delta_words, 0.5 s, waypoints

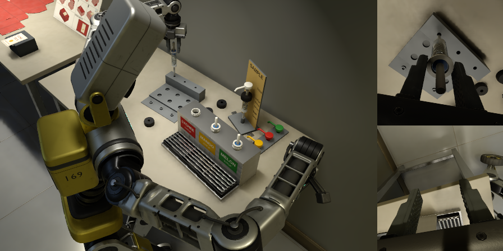R 273 818 505, 0 100 0, -76 0 -65, 50. L -68 850 1298, 0 100 0, 98 0 -18, 33. Base. Camera 1062, 0 72 70, 100 0 0

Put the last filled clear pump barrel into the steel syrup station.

R right 0 L right 24 up 68 near 89 ccw 15 close 4 B500500500
